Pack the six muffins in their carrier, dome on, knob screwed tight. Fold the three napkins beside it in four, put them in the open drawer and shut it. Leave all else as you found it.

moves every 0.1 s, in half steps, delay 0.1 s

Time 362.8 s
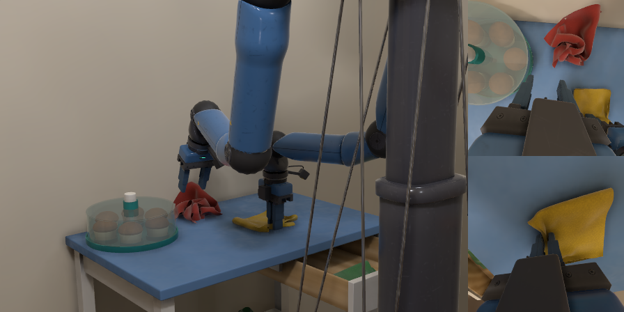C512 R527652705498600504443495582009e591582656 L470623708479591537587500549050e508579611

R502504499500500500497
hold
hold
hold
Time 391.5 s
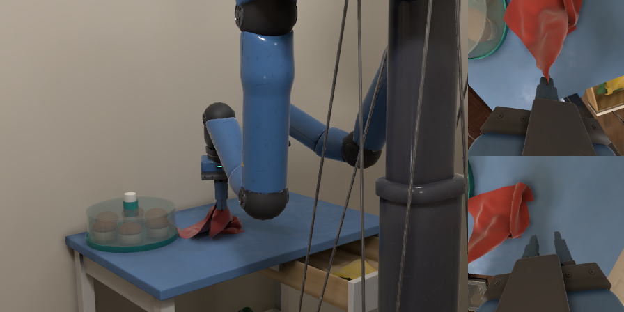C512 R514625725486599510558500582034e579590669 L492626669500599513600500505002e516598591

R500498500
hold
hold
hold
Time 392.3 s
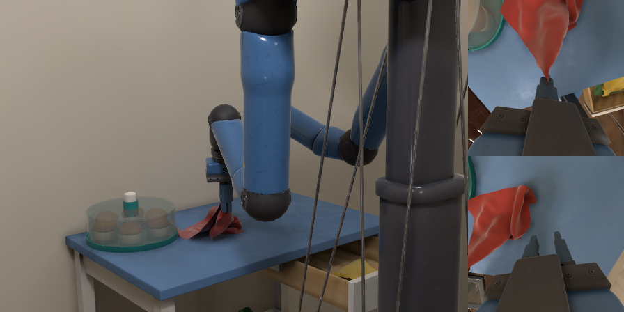C512 R511626727487599508548499588034e576589671 L497628665498599511599500515002e517598587

R475504517498468494500 L549524471493470498500
R475506517498466494500 L547528472493470498500
R475506517499466496500 L544534475492474497500
R475506517499468496500 L541538477493478495500
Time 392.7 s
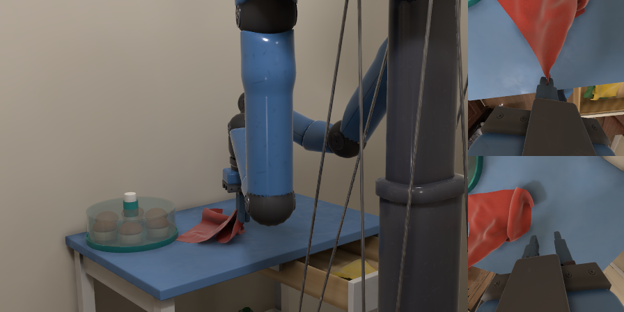C512 R506627730489599504527499596034e571585676 L506633660497600506594500534002e518598581

R476506515499470496500 L535538480495482497500
R479504513499474496500 L531536481495484497500
R484502509497480497500 L524526487495488497500
R490502506499486498500 L516518491496492498500
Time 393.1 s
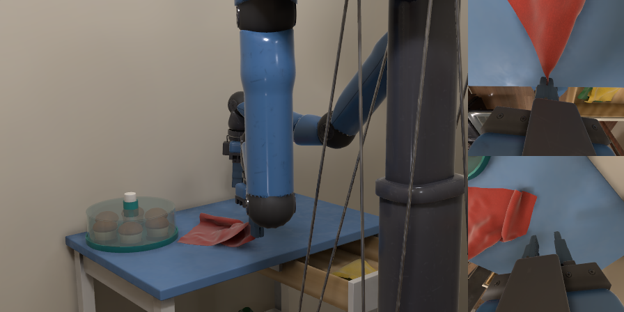C512 R501628734493600500504500600034e564579682 L514642655499600501588500548002e518598577

L510510496499496498500
R498500501500498500500
R500498500
hold
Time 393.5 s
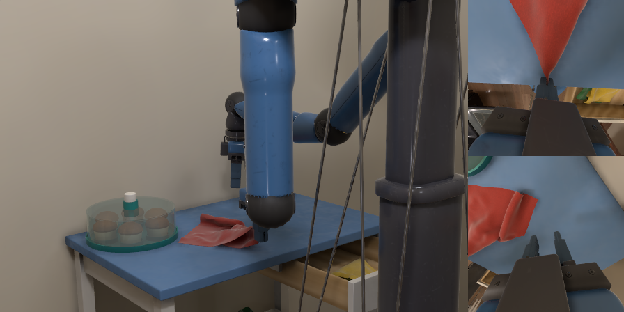C512 R500629734493600500501500600034e564578682 L516643655500600500587500549002e518598576

hold
hold
R499504496502492499500 L506500498500498500500
R496506493502482499500 L510502496500496500500
R494508487502474499500 L513502494500494500500
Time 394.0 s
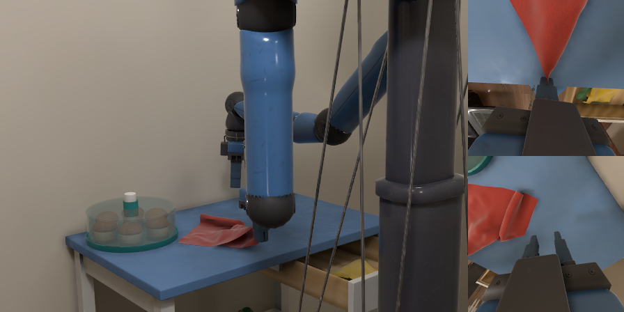C512 R500629734493600500498500600034e564578682 L516644655500600500587500550002e518598576

R493508485502470499500 L516502491500492500500
R491510484500468497500 L519504491500492500500
R490512485500466497500 L520504493500492500500
R491512487502466499500 L519502494500492500500
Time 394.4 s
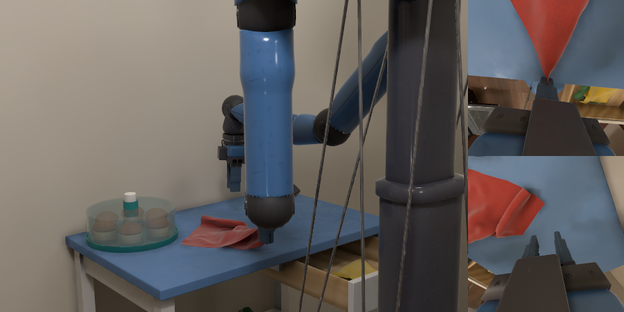C512 R498631730495600499473499596034e562578681 L520644653500600500583500555002e518598574

R493510485502468499500 L518502493500492500500
R494510484500468497500 L519504491502494499500
R491510484500468497500 L519504491502494499500
R491510484502468499500 L518502493500492500500
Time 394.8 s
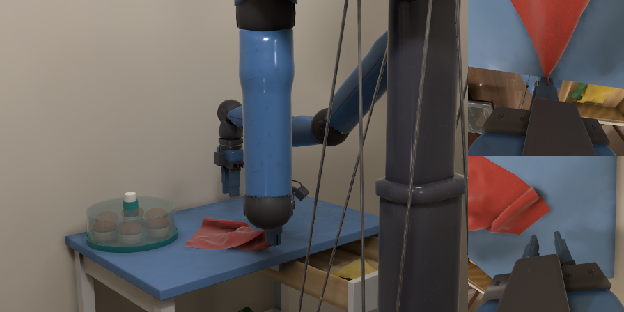C512 R496634727497600499450499586034e561578679 L524645651500600500580500560002e517598572

R493510485502468499500 L518502493499492498500
R493512485500468497500 L519504494499492498500
R491510487500468497500 L519504494500492500500
R491510487502470499500 L518502493500494500500
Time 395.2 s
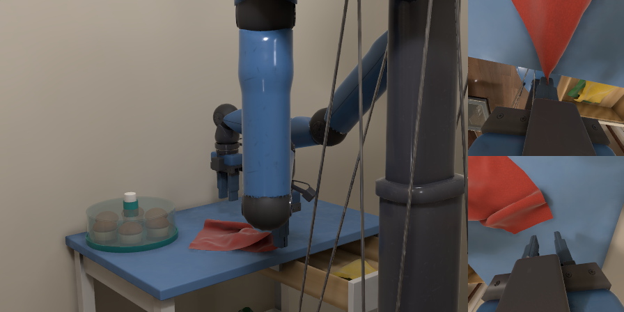C512 R494636724499600499430500571034e559577678 L528646650500600500576500564002e516598572

R494508487500474500500 L515502493500494500500
R496506490500480500500 L512502495
R496504493500484500500 L509502498500496500500
L504500499
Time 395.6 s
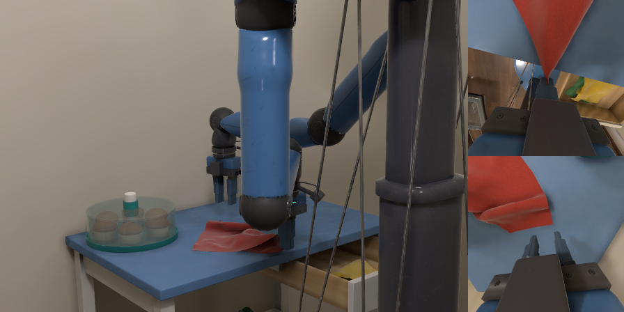C512 R493638721500600500418500557034e559577677 L531647649500600500574500567002e515598571

R500500500
hold
R500500500
L500500500500500500532
hold
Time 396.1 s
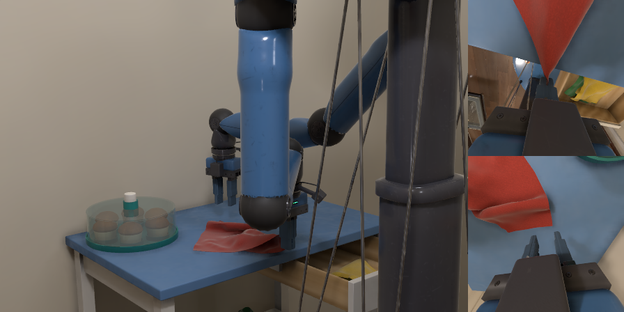C512 R493638721500600500417500555034e559577677 L532647649500600500573500568002e515598571

hold
hold
hold
hold
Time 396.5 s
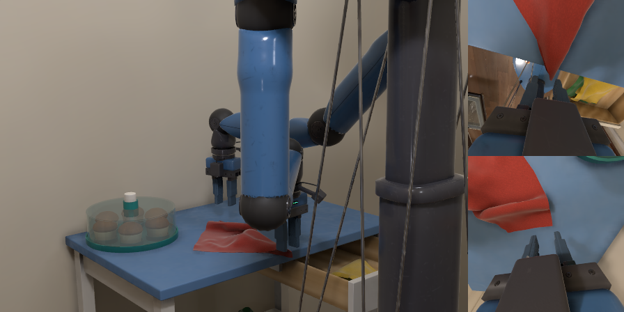C512 R493638721500600500417500555034e559577677 L532647649500600500573500568034e515598571

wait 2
L500496497
L499474498500504500500
L494454500500508500500
L477452507500516500500
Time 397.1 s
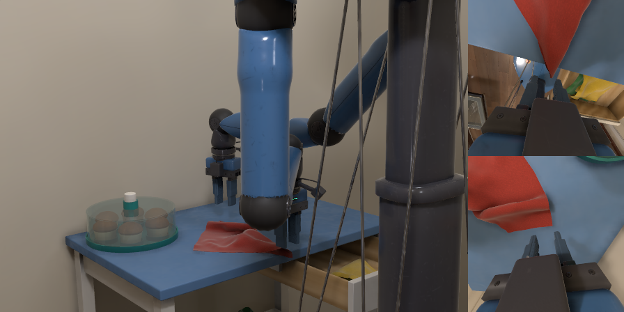C512 R493638721500600500417500555034e559577677 L531641649500600500575500566034e516598572

L457462514500524500500
L442474519500530500500
L436484521500534500500
L433488524498536501500
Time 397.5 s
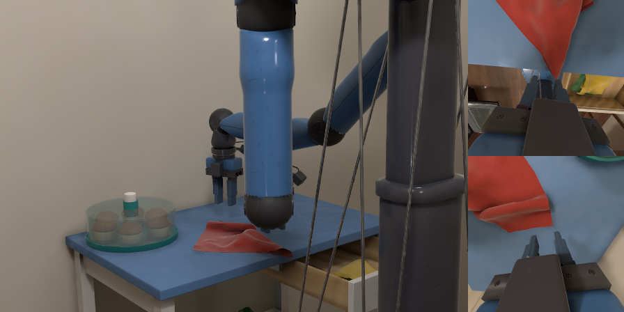C512 R493638721500600500417500555034e559577677 L519635652501600500588499548034e518598575

L432490522500534503500
L433490524501534502500
L436492524500534500500
L439498527498534501500
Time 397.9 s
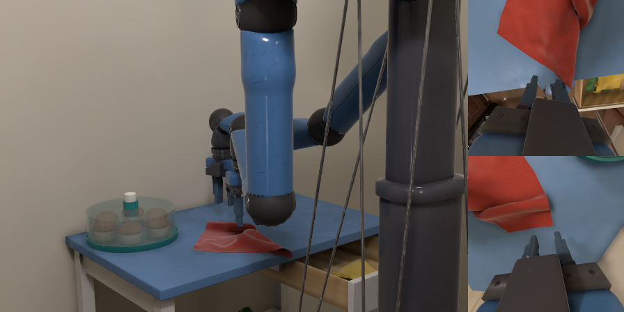C512 R493638721500600500417500555034e559577677 L506633657501600500597499526034e518598581

L441504530500536503500
L444510533501536502500
R500502500 L446516536500534500500
R496518495 L448516538501534502500
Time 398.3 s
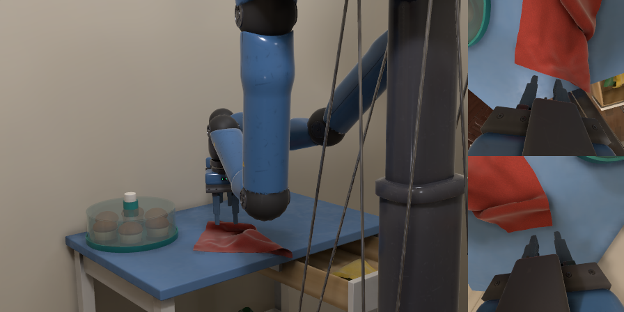C512 R493639721500600500417500555034e559577677 L492635665501600500600499496034e515598592

R491534492 L448516535501534502500
R491540489500500497500 L451514532501532502500
R489538491 L458512528500528500500
R491532492 L469510522500522500500
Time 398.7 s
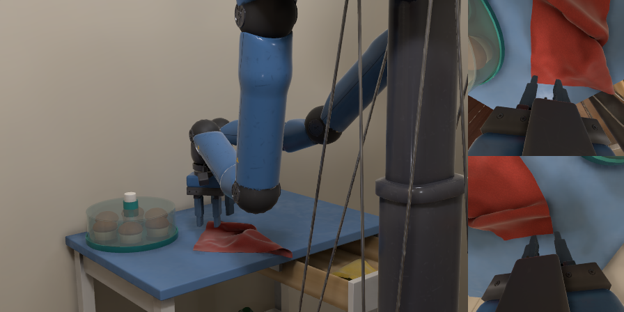C512 R490647719501600500417501555034e556575677 L481639672501600500596499472034e511596600

R495524494 L476506515501514502500
R499514496 L488502508501508502500
L498500501
hold
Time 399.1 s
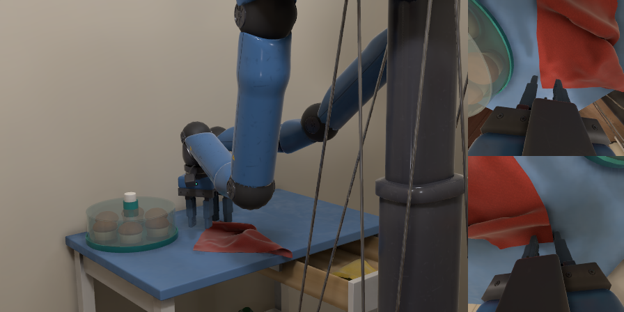C512 R490651719501600500417501555034e555574677 L478640674501600500594500465034e509596603

R500498500
L500502497500498500500
L499516487500490500500
L497530476500480500500
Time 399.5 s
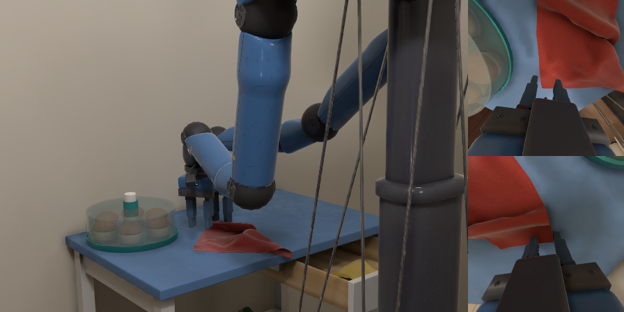C512 R490650719501600500417501555034e555575677 L478641673500600500595500468034e510596601

L496536469500478500500
L496534469500478500500
L496530474500480500500
L497522481500486500500
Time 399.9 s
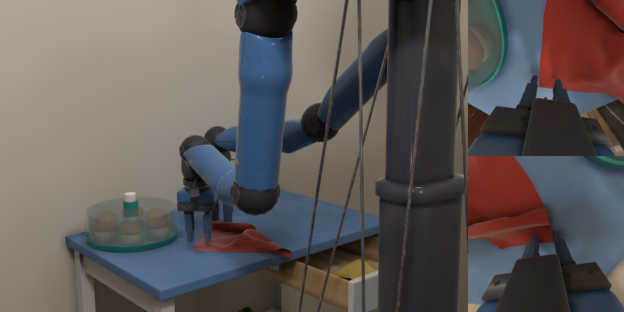C512 R490650719501600500417501555034e555575677 L477649667501600500599499484034e512597596

L499512490500492500500
hold
hold
hold
R500502500 L500502500
